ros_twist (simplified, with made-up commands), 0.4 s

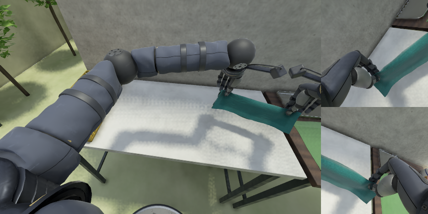R 587 -277 173, 0 0 -100, 98 -19 0, 3, tips 15 34 125, 21 51 126, 8 52 126, -13 47 122, -28 49 109. L 607 -71 172, 0 0 -100, -98 21 0, 3, tips 14 -37 125, 19 -56 126, 5 -55 126, -12 -48 122, -28 -49 110. Base. Camera 124 29 531, 63 25 -74, 36 -93 0

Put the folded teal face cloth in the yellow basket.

right_twist: {linear: {x: 0.000, y: 0.000, z: 0.000}, angular: {x: 0.00, y: 0.00, z: 0.00}}
right_gripper: {position: 0.000}
right_thumb: {thumb_x: 0.000, thumb_y: 0.000, thumb_z: 0.000}
right_index: {index_x: 0.000, index_y: 0.000, index_z: 0.000}
right_middle: {middle_x: 0.000, middle_y: 0.000, middle_z: 0.000}
right_ring: {ring_x: 0.000, ring_y: 0.000, ring_z: 0.000}
right_little: {little_x: 0.000, little_y: 0.000, little_z: 0.000}
left_twist: {linear: {x: 0.000, y: 0.000, z: 0.000}, angular: {x: 0.00, y: 0.00, z: 0.00}}
left_gripper: {position: 0.000}
left_thumb: {thumb_x: 0.000, thumb_y: 0.000, thumb_z: 0.000}
left_index: {index_x: 0.000, index_y: 0.000, index_z: 0.000}
left_middle: {middle_x: 0.000, middle_y: 0.000, middle_z: 0.000}
left_ring: {ring_x: 0.000, ring_y: 0.000, ring_z: 0.000}
left_little: {little_x: 0.000, little_y: 0.000, little_z: 0.000}
cmd_vel: {linear: {x: 0.005, y: 0.000}, angular: {z: 0.070}}
